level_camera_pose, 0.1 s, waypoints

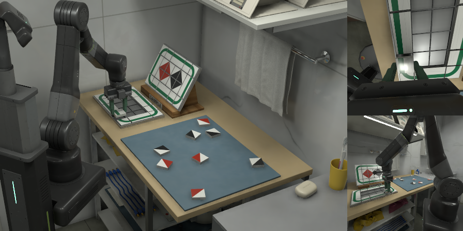R -222 1169 2077, 0 100 0, 88 0 48, 47. Base. Camera 1215, 1 50 87, 100 -2 0
R445792769500600500588500548047 B500500500

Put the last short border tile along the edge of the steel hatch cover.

R444793770500600500588500548037 B500499500
